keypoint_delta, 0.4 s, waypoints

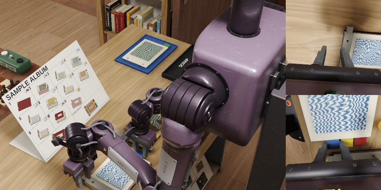R -12 1174 1030, 0 100 0, -83 0 56, 31. L -201 1107 850, 0 100 0, 56 0 83, 35. Base. Camera 1204, 0 65 76, 100 0 0

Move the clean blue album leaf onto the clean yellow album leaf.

R500501500512499492489499508 L500500500 B500500500
